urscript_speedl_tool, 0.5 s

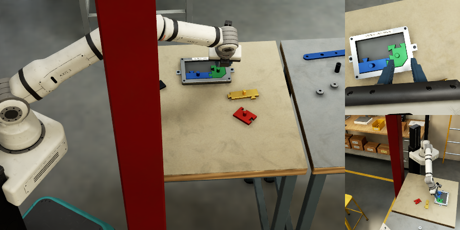R 161 1431 1531, 2 89 46, 100 0 -5, 34. Base. Camera 1517, -1 75 67, 100 2 0

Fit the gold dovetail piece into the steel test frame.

speedl(in_tool([-0.048, 0.041, -0.043, -0.33, 0.02, 0.63]), a=5)
rq_move(176)
set_base([0.000, 0.000, 0.000])
